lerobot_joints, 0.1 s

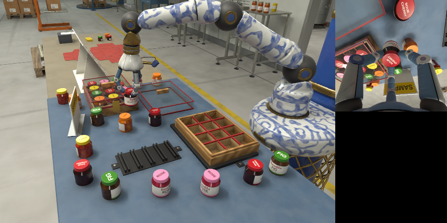R joints 28 52 3 50 -3 74 -61, 625 -278 136, 7 -3 -100, 81 59 4, 37, tips 0 -27 146, 23 13 146, -23 14 146. Torso joints 515. Base. Camera 882 579 545, -38 -78 -49, -90 43 2
{"j1.pos": 27.7, "j2.pos": 51.7, "j3.pos": 3.3, "j4.pos": 49.7, "j5.pos": -2.5, "j6.pos": 74.4, "j7.pos": -61.4, "grip.pos": 26, "thumb_x.pos": 0.0, "thumb_y.pos": -26.6, "thumb_z.pos": 146.2, "index_x.pos": 22.7, "index_y.pos": 13.1, "index_z.pos": 145.8, "middle_x.pos": -22.6, "middle_y.pos": 13.6, "middle_z.pos": 145.8, "t1.pos": 514.9, "forward.pos": 0.0, "left.pos": 0.0, "turn_left.pos": 0.0}

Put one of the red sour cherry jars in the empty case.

{"j1.pos": 27.0, "j2.pos": 41.0, "j3.pos": 6.0, "j4.pos": 65.4, "j5.pos": -3.6, "j6.pos": 69.8, "j7.pos": -69.1, "grip.pos": 15, "thumb_x.pos": 0.0, "thumb_y.pos": -12.1, "thumb_z.pos": 140.7, "index_x.pos": 4.9, "index_y.pos": 2.8, "index_z.pos": 137.3, "middle_x.pos": -4.8, "middle_y.pos": 1.9, "middle_z.pos": 136.7, "t1.pos": 514.9, "forward.pos": 0.0, "left.pos": -0.2, "turn_left.pos": 0.0}
